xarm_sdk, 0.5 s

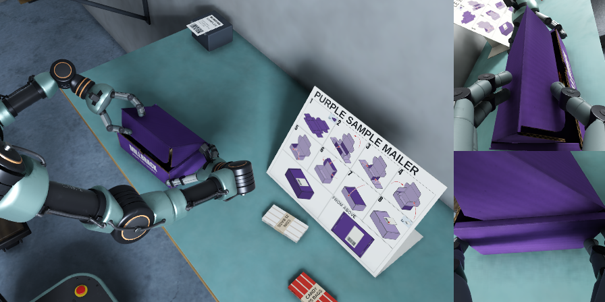R 545 -113 48, -6 83 -56, 100 7 0, 126, tips 0 -82 141, 12 87 140, -12 75 145. L 487 68 134, 39 -81 -43, -80 -7 -60, 47, tips 0 34 145, 12 -29 147, -12 -31 146. Base. Camera 63 -839 1150, 42 49 -77, 76 -65 0
right.set_servo_cartesian([545.1, -113.2, 48.3, -179.6, -56.0, 93.7])
right.set_gripper_position(850)
right.move_thumb(0.0, -81.8, 141.5)
right.move_index(11.5, 86.9, 139.6)
right.move_middle(-11.5, 75.0, 145.2)
left.set_servo_cartesian([486.6, 68.5, 134.4, -126.1, -42.5, -128.1])
left.set_gripper_position(316)
left.move_thumb(0.0, 34.4, 145.4)
left.move_index(11.5, -28.6, 146.5)
left.move_middle(-11.5, -30.6, 146.3)
base.move(0.0, 0.0, 0.0)

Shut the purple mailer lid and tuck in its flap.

right.set_servo_cartesian([544.1, -112.9, 48.5, -179.9, -56.0, 94.4])
right.set_gripper_position(825)
right.move_thumb(0.0, -69.4, 146.7)
right.move_index(11.5, 61.4, 149.5)
right.move_middle(-11.5, 64.4, 149.3)
left.set_servo_cartesian([480.1, 67.9, 118.6, -120.0, -37.7, -132.0])
left.set_gripper_position(32)
left.move_thumb(0.0, 10.9, 138.4)
left.move_index(11.5, -12.5, 141.6)
left.move_middle(-11.5, -10.7, 141.3)
base.move(-0.1, 0.1, 0.0)
